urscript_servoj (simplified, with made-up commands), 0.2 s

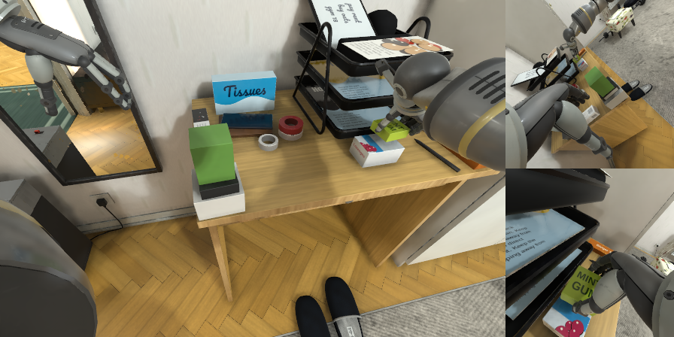R joints 124 5 -83 53 -137 72 -81, 922 13 837, 20 28 -94, 78 -62 -2, 55, tips 12 5 105, 18 73 105, 3 73 105, -11 73 102, -23 70 92. L joints 19 64 68 123 108 -106 -19, 474 416 981, -2 2 -100, -74 67 3, 81, tips 13 11 103, 18 -89 104, 3 -90 105, -10 -90 102, -24 -88 86. Torso joints 78. Camera 352 44 1157, 59 38 -71, 55 -84 0
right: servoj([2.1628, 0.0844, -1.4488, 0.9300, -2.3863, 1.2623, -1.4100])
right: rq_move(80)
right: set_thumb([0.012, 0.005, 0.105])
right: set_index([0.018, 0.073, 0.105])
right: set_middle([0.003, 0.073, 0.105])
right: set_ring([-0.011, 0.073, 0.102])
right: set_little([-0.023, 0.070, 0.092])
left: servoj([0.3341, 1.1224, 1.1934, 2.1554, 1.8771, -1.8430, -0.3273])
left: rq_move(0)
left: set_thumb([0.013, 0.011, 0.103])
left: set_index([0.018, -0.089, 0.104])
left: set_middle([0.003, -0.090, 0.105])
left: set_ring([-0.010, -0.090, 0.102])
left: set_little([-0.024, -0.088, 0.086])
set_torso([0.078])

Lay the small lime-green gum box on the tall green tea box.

right: servoj([2.2121, 0.1257, -1.4246, 1.0492, -2.3359, 1.3114, -1.4547])
right: rq_move(127)
right: set_thumb([0.012, 0.017, 0.105])
right: set_index([0.018, 0.067, 0.105])
right: set_middle([0.003, 0.069, 0.105])
right: set_ring([-0.010, 0.073, 0.102])
left: set_ring([-0.010, -0.089, 0.102])
